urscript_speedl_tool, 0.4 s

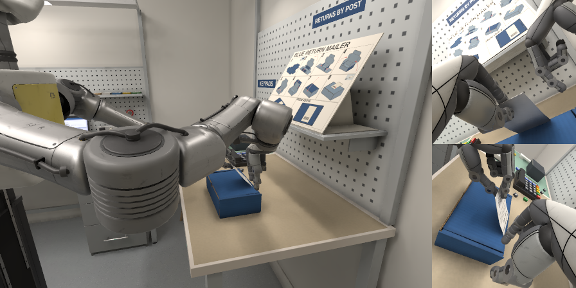R 108 294 611, 0 100 0, -5 0 100, 25, tips 14 22 134, 16 79 135, 7 47 80, -11 43 71. L 49 279 720, 71 68 17, -64 73 -24, 0, tips 18 -43 133, 20 -54 134, 7 -49 68, -11 -46 60. Base. Camera 425, -1 28 96, 100 2 0

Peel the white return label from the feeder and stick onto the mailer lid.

speedl(in_tool([0.012, 0.175, 0.030, 0.00, 0.00, 0.00]), a=5) # right
rq_move(194) # right
set_thumb([0.000, 0.000, 0.000]) # right
set_index([0.000, 0.000, 0.000]) # right
set_middle([0.000, 0.000, 0.000]) # right
set_ring([0.000, 0.000, 0.000]) # right
speedl(in_tool([-0.009, 0.076, 0.008, 0.19, 0.02, 0.00]), a=5) # left
rq_move(255) # left
set_thumb([0.003, 0.000, -0.001]) # left
set_index([0.000, 0.000, 0.000]) # left
set_middle([0.000, 0.000, 0.000]) # left
set_ring([0.000, 0.000, 0.000]) # left
set_base([0.000, 0.000, 0.000])
